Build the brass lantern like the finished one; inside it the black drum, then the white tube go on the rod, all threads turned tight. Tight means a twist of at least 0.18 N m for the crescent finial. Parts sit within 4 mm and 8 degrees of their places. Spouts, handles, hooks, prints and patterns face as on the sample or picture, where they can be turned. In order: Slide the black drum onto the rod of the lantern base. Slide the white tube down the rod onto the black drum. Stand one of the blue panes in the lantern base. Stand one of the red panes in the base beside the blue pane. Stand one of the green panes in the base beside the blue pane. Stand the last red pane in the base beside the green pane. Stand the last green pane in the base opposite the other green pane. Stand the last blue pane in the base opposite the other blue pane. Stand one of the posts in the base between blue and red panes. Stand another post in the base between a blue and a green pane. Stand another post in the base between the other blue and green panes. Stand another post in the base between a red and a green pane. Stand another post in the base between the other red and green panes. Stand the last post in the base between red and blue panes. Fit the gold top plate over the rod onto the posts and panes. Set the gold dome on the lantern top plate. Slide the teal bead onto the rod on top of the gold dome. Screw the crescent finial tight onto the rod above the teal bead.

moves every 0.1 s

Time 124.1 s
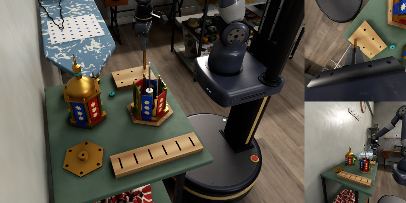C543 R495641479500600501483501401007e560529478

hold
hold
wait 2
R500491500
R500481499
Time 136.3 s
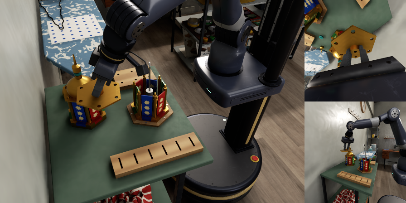C543 R466614384459591505487500401026e547541441

R535484537500496500500
R536484538501496500500
R535485538501496499500
R535485537500495499500
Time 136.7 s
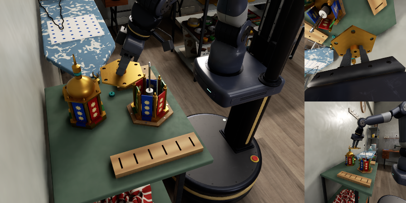C543 R481608400458591503494501400026e561531457

R535487537500496500500
R534491536500496500500
R529499531
R523506525
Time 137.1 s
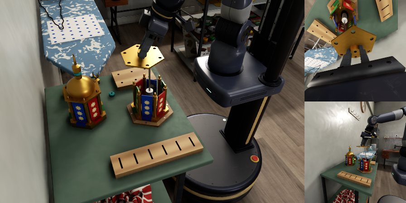C543 R495605415458591500500500400026e576526472

R515514516
R508518509500499500500
R503514504
R501506502
